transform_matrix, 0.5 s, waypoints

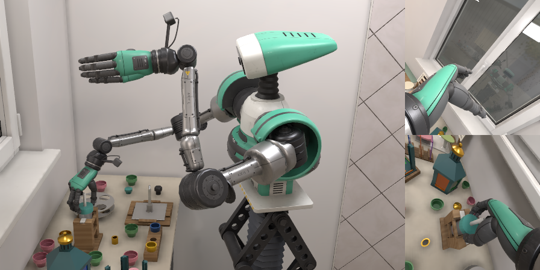R 572 -214 160, -1 -1 -100, 79 61 -2, 49, tips 15 14 124, 24 78 125, 6 78 125, -10 40 61, -21 39 55. L 499 121 765, 71 -66 -23, -70 -71 -11, 96, tips 15 12 123, 21 -106 124, 4 -106 125, -13 -107 122, -28 -104 102. Base. Camera 512 1447 1108, -19 -90 -38, -98 20 3
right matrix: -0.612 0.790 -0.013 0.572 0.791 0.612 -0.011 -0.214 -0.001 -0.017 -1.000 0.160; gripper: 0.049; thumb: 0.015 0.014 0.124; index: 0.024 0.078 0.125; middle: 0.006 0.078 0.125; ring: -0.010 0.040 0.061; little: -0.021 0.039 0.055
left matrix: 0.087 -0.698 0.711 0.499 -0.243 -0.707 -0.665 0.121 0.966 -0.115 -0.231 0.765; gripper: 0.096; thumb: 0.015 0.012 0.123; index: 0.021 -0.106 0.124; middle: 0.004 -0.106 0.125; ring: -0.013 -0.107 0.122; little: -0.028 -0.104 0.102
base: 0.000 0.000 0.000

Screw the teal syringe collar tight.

right matrix: 0.378 0.926 -0.011 0.574 0.926 -0.378 -0.003 -0.215 -0.007 -0.009 -1.000 0.160; gripper: 0.034; thumb: 0.017 0.032 0.121; index: 0.023 0.070 0.124; middle: 0.006 0.069 0.123; ring: -0.010 0.041 0.058; little: -0.021 0.039 0.053
left matrix: 0.088 -0.698 0.711 0.500 -0.243 -0.707 -0.664 0.121 0.966 -0.114 -0.232 0.765
